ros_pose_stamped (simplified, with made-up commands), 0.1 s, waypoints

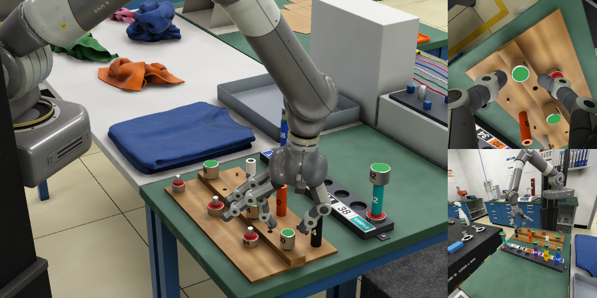R 308 -437 90, -4 11 -99, -36 92 12, 43, tips 0 -34 176, 30 124 157, 0 32 178, -30 125 157. Base. Camera -796 -890 879, 78 42 -46, 47 -88 -2
pose: {position: {x: 0.3084, y: -0.4366, z: 0.0900}, orientation: {x: 0.186, y: -0.981, z: -0.060, w: 0.011}}
gripper: {position: 0.0426}
thumb: {thumb_x: 0.0000, thumb_y: -0.0338, thumb_z: 0.1759}
index: {index_x: 0.0303, index_y: 0.1243, index_z: 0.1568}
middle: {middle_x: 0.0000, middle_y: 0.0320, middle_z: 0.1778}
ring: {ring_x: -0.0303, ring_y: 0.1246, ring_z: 0.1569}
base: {forward: 0.0000, left: 0.0000, turn_left: 0.000}

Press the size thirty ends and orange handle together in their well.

pose: {position: {x: 0.3084, y: -0.4367, z: 0.0819}, orientation: {x: 0.185, y: -0.981, z: -0.060, w: 0.011}}
gripper: {position: 0.0379}
thumb: {thumb_x: 0.0000, thumb_y: -0.0299, thumb_z: 0.1759}
index: {index_x: 0.0303, index_y: 0.1238, index_z: 0.1574}
middle: {middle_x: 0.0000, middle_y: 0.0280, middle_z: 0.1778}
ring: {ring_x: -0.0303, ring_y: 0.1245, ring_z: 0.1569}
base: {forward: 0.0003, left: 0.0000, turn_left: 0.001}
